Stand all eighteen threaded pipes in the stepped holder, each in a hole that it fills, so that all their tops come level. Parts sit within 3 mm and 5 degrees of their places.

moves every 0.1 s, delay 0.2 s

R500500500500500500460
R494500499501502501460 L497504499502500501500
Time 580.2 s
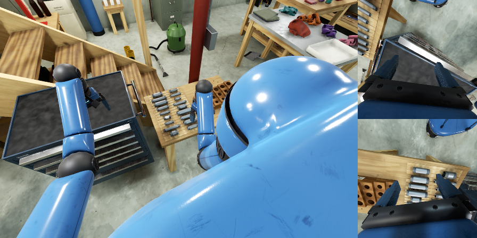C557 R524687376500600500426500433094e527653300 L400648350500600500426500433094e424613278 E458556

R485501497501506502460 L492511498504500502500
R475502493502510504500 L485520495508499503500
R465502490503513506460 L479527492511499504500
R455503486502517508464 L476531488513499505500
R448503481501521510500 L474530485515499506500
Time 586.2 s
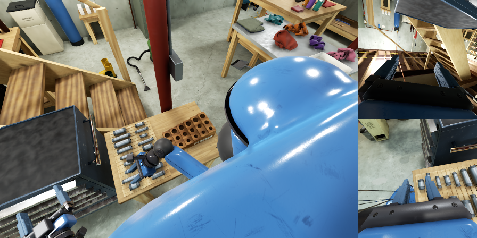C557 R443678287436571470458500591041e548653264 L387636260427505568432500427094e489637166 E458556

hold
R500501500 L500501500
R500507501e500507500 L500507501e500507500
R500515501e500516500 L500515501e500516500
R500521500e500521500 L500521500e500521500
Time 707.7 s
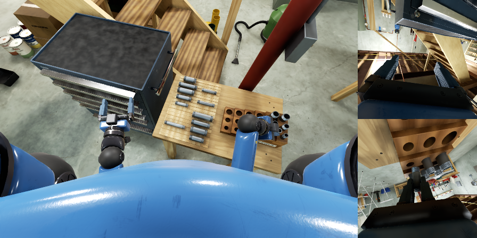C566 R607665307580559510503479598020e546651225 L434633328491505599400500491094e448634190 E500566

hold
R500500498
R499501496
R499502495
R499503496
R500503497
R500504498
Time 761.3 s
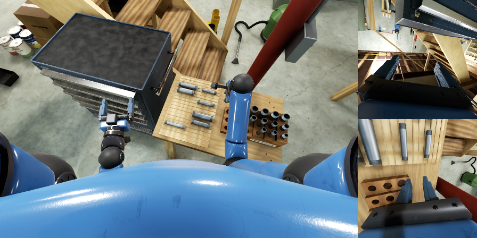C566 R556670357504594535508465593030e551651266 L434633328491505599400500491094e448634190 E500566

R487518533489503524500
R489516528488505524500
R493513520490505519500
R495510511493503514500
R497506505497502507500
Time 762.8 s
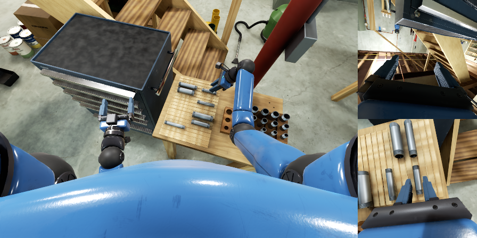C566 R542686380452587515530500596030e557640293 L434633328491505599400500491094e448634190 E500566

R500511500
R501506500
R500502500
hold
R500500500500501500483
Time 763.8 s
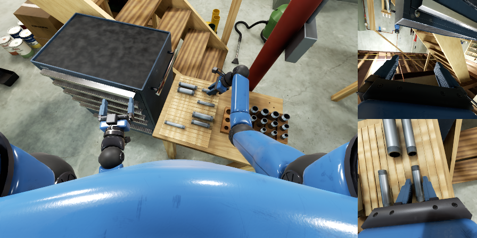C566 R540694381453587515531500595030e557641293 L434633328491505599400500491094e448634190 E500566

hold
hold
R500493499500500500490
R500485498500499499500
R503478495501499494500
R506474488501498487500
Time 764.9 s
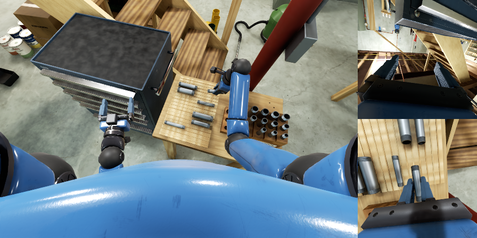C566 R547679369482597516524488596020e553645285 L434634328491505599400500491094e448634190 E500566

R526490457501496474500
R526492456501496474500
R526493455501496474500
R527494456501496474500
R528494456501496474500
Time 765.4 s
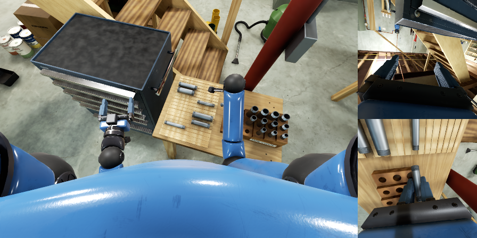C566 R562673345527594520508477597020e549652264 L434633328491505599400500491094e448634190 E500566

R528496455500496474500
R527497456500496474500
R525498461501496474500
R522500466502496475500
R516502476501496480500
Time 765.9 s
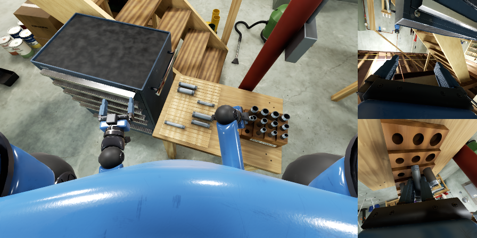C566 R577670321566570525489476596020e552653235 L434633328491505599400500491094e448634190 E500566

R510502485501497486500
R505502492500499492500
R501502497
hold
hold
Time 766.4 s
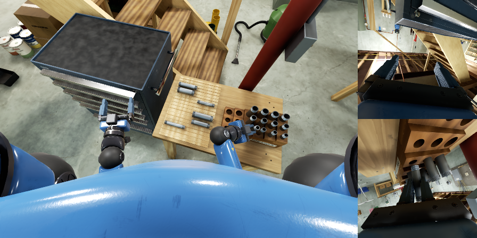C566 R583671311582549530477479595020e559648218 L434633328491505599400500491094e448634190 E500566

R500500500
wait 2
R500502501501500500500
R501504501501500499500
R501505500
R500505500
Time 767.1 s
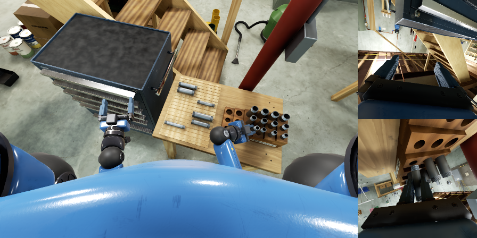C566 R583672312582549530477479595020e559648218 L434633328491505599400500491094e448634190 E500566

R500505500
R500505499
R500504498
R500504500498500500500
R500504501495501499500
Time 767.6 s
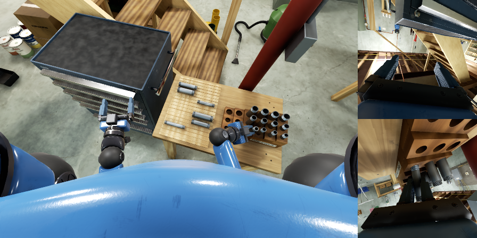C566 R583675312582548530477479595020e559648218 L434633328491505599400500491094e448634190 E500566

R499504501493501498500
R499504502492500498500
R499504502492500499500
R499503502493500499500
R499504502494500499500
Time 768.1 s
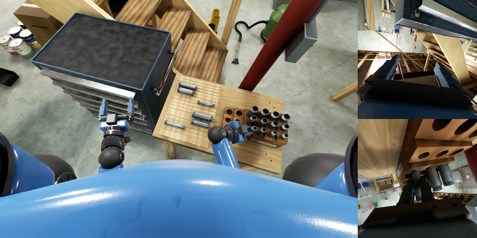C566 R583677312584549526477488597020e558649221 L434634328491505599400500491094e448634190 E500566

R499504502495500499500
R499503502496500499500
R500502501
hold
hold
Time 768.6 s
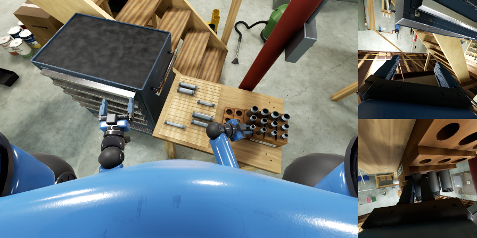C566 R583679314585549520477499597020e557651226 L434633328491505599400500491094e448634190 E500566

R500501500500500500510
R500501500500500500509
R500500500
R500499500
R500498500
R499497500
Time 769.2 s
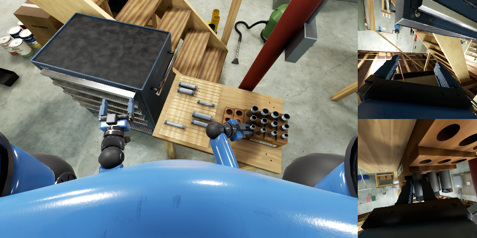C566 R583679314585549520477500597030e556651226 L434633328491505599400500491094e448634190 E500566

R495495499
R489493499501500501500
R481492503502501507500
R474492510503502513500
R468494518505503518500
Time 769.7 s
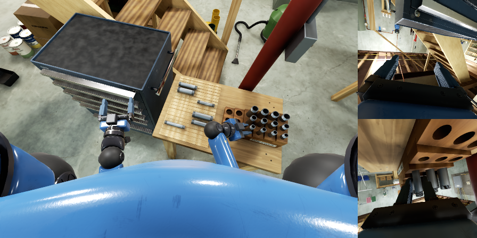C566 R579676313584551520478498597029e557651226 L434633328491505599400500491094e448634190 E500566

R465496525506503522510
R464498529506503524500
R466500530505503524500
R467501531505502525500
R467501532505501525500
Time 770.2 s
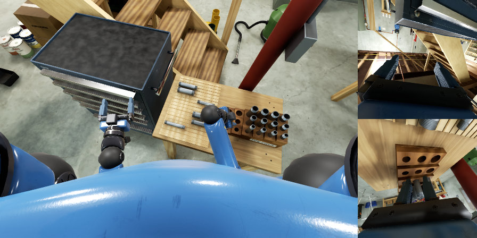C566 R561674325560577522487482597031e553653239 L434633328491505599400500491094e448634190 E500566

R468501532504501524500
R468502532503501524500
R468503532502501525500
R469503533501501525500
R470504533500501524500
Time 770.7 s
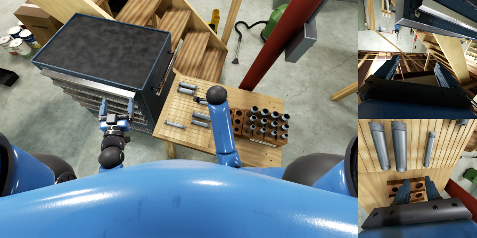C566 R542675343520594527501472596039e548653255 L434633328491505599400500491094e448634190 E500566

R470504532500501524500
R471504532499501525500
R471505532498502525500
R471506532497502524500
R471506532496502524500
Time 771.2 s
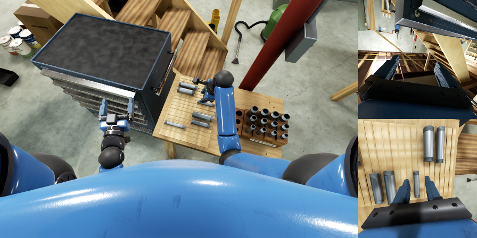C566 R525677361476594525515478596039e547650270 L434633328491505599400500491094e448634190 E500566

R475506529496503524500
R479507524496504524500
R485507517497504519500
R491505510498503513500
R496504505499501507500
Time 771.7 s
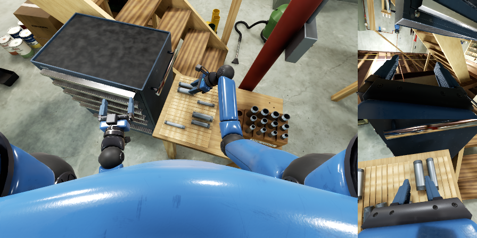C566 R511680376439576520527496596039e549645284 L434634328491505599400500491094e448634190 E500566

R498503501
hold
hold
hold
R494503502
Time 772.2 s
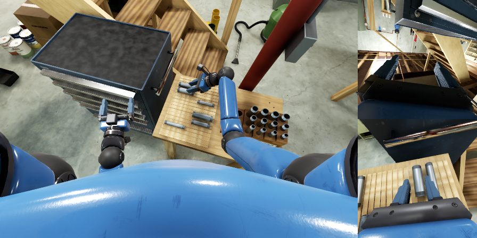C566 R509682378432571520528500596039e550644287 L434633328491505599400500491094e448634190 E500566

R487507503
R486512503
R489517503
R493518502
R498515501
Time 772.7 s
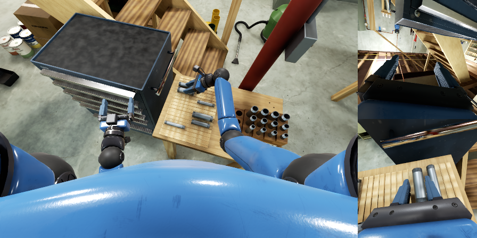C566 R504686379432571520528500596039e548644288 L434633328491505599400500491094e448634190 E500566

R500510500
R500506499
R500503499
hold
hold
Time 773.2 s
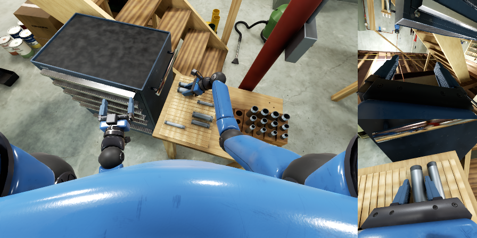C566 R503692380432571520528500596039e547643288 L434633328491505599400500491094e448634190 E500566

R500500500500500500482
R500500501
hold
hold
hold
hold
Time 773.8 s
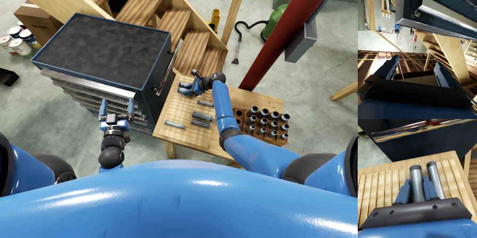C566 R503692380432571520529499596032e547643289 L434633328491505599400500491094e448634190 E500566

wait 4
R501493499
R502485499500500499500
R506477497500499494500
R512473492501498488500
R524473486502497481500
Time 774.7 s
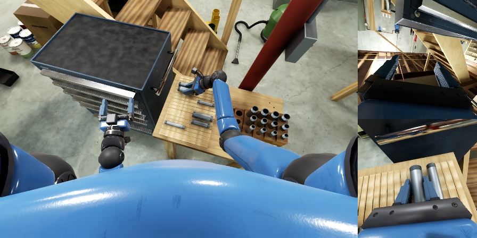C566 R504688379434572520528499596032e548643288 L434634328491505599400500491094e448634190 E500566

R535476480501496477500
R542482476501496475500
R544487475502496474500
R545490474501496475500
R546492474501496475500
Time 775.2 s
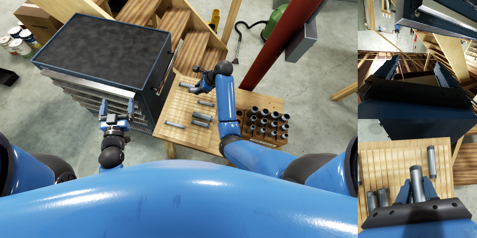C566 R521676370466592520519486597032e547646283 L434633328491505599400500491094e448634190 E500566

R546494474501496474500
R547495474502496474500
R547496474502496474500
R547497473501496474500
R548498474501496474500
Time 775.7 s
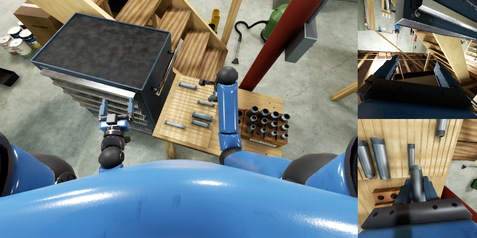C566 R547673356510597523503477597032e548650272 L434633328491505599400500491094e448634190 E500566

R547499475502496474500
R543500476502496474500
R537501479502497474500
R527502485501497479500
R517503491501497485500
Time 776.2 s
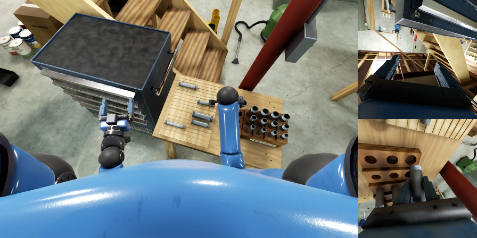C566 R572673342552581528485477596032e549653253 L434633328491505599400500491094e448634190 E500566

R509503496500499492500
R503502499500500497500
hold
hold
R500499499
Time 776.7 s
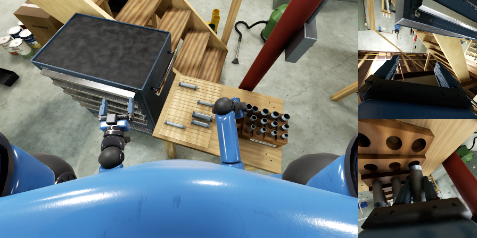C566 R578675339565569530478479595032e550653245 L434633328491505599400500491094e448634190 E500566

hold
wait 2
R500500500
R500503500
R500504500
R500504500
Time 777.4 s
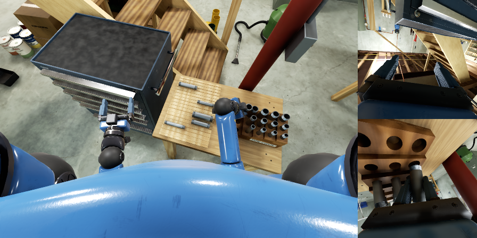C566 R578675339565569530478479595032e550653244 L434633328491505599400500491094e448634190 E500566

R500505500
R500505499
R500504498
R500504499499500499500
R499504500496500499500
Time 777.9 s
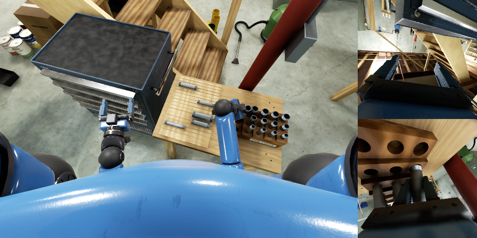C566 R579678339565569530478479595032e550653244 L434633328491505599400500491094e448634190 E500566

R498503500493500499500
R498503501492500499500
R499503501492500499500
R499503501492500498500
R499503501493500498500
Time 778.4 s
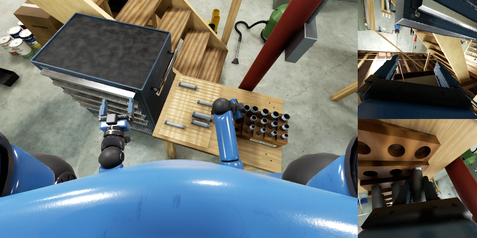C566 R578680340567570526477486596032e550653247 L434634328491505599400500491094e448634190 E500566

R499504501494500499500
R499503501496500499500
R499501500498500499500
R500500500499500500500
hold
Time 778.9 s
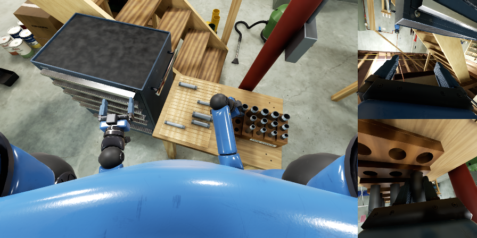C566 R578682341569570517477499597032e549653253 L434633328491505599400500491094e448634190 E500566

hold
R500500500500500500510
R500499500500500500509
R500498500
R500497500
hold
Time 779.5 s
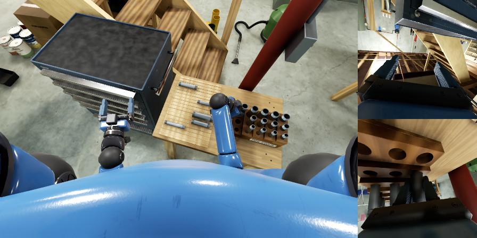C566 R578682341569571517477500597037e549653253 L434633328491505599400500491094e448634190 E500566

R499498500
R496496499
R493495498501500501500
R488493497502502507500
R482492496504503513500
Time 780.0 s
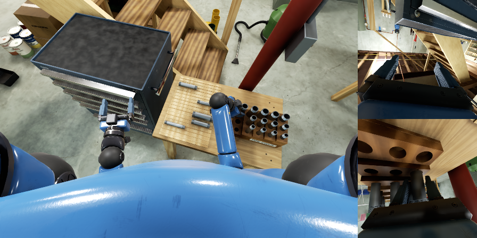C566 R577681341569571517477500597041e549653253 L434633328491505599400500491094e448634190 E500566

R477491494506504519500
R473493492507505523490
R471495492506504525500
R471497491506504526500
R471498490505504527500
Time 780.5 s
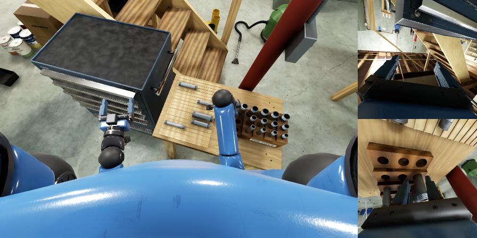C566 R567677338548585520485485598041e549653252 L434633328491505599400500491094e448634190 E500566

R472500490503503526500
R472502491502503526500
R471503490501503527500
R472503490500502527500
R473504490498503526500
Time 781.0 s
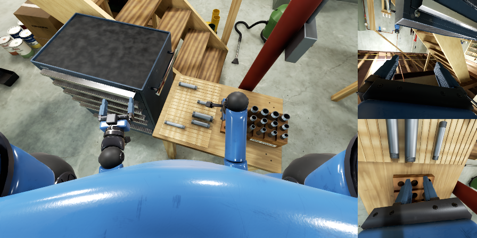C566 R551676333504597525502475597031e550653246 L434633328491505599400500491094e448634190 E500566

R473505491497504526500
R474506491496504526500
R477506493495504526500
R481507494494504526500
R487506497495504521500
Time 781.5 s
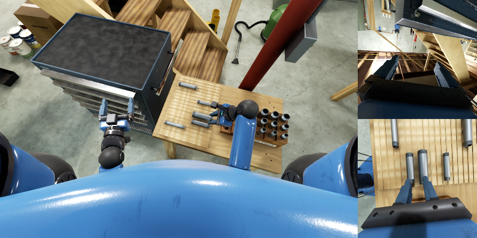C566 R535679327458588523519484597031e549653239 L434633328491505599400500491094e448634190 E500566

R492505499497503514500
R496503499499502508500
R499501500
hold
R500500500
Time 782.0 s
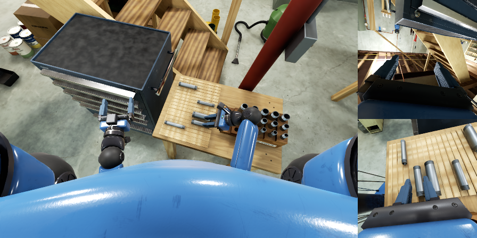C566 R529682325432571520528500596031e547653238 L434633328491505599400500491094e448634190 E500566

hold
hold
R493503502
R487507503499499500500
R487513503
R489517503
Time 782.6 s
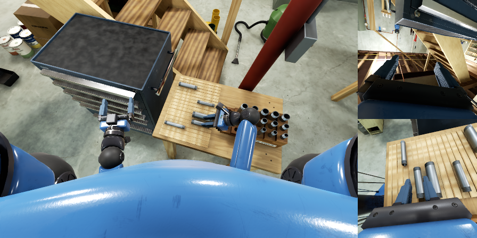C566 R527683326432571520528500596031e547653238 L434633328491505599400500491094e448634190 E500566

R493517502
R498515500
R500511499
R500506500500500499484
R500503501
